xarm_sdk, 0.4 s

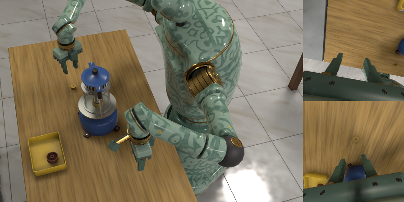R 563 -128 163, -1 0 -100, -88 -47 1, 41. L 427 442 270, 0 -1 -100, 2 -100 1, 55. Base. Camera 636 1118 1361, -22 -62 -75, -96 28 5
right.set_servo_cartesian([562.7, -127.7, 162.6, 179.7, 0.3, -62.1])
right.set_gripper_position(316)
left.set_servo_cartesian([427.3, 442.2, 270.0, 179.4, 0.0, 1.4])
left.set_gripper_position(427)
base.move(0.0, 0.0, 0.0)

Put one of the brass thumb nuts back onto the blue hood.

right.set_servo_cartesian([560.3, -157.8, 72.6, 179.7, -0.1, -75.1])
left.set_servo_cartesian([427.3, 442.4, 269.8, 179.4, 0.0, 1.4])
base.move(0.2, 0.2, 0.0)
